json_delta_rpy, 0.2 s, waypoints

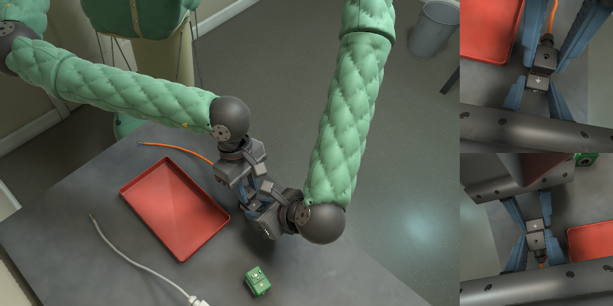R 736 509 869, 21 29 -93, 82 -57 0, 27. L 754 535 830, -36 -52 -77, -82 58 0, 36. Camera 1097 509 1555, -56 -7 -83, -17 98 3

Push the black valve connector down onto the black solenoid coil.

{"right": {"position": {"x": 0.1, "y": 0.5, "z": -9.7}, "rotation": {"roll": -0.2, "pitch": 0.3, "yaw": 0.0}, "grip": 0.00}, "left": {"position": {"x": -0.1, "y": -0.2, "z": 0.4}, "grip": 0.00}}
